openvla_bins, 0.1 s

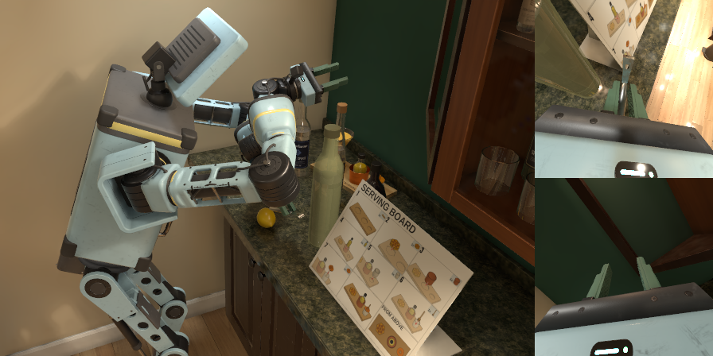R 192 -280 1439, 93 -32 18, 36 79 -50, 45. L 60 91 1535, 47 88 -4, -79 40 -47, 16. Base. Camera 1891, 2 -86 -52

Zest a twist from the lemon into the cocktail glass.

127 128 128 128 128 128 105 127 109 131 117 129 127 0 128 128 128
